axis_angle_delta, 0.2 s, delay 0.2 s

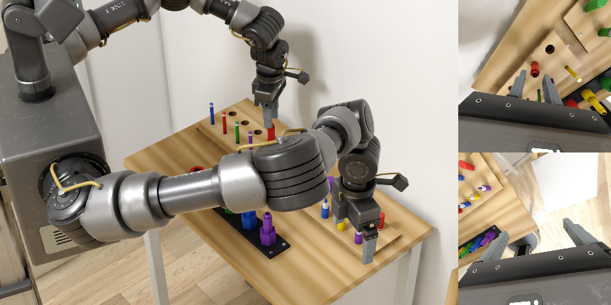R 564 -320 213, 0 0 -100, 0 -100 0, 110. L 620 230 112, 0 0 -100, -68 -73 0, 34. Base. Camera 7 -1245 1316, 24 73 -64, 93 -35 -5

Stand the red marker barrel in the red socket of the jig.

left position: -0.1 -0.1 -3.6; rotation: 0.01 0.98 -0.20 0.1
base: 0.0 0.0 0.0
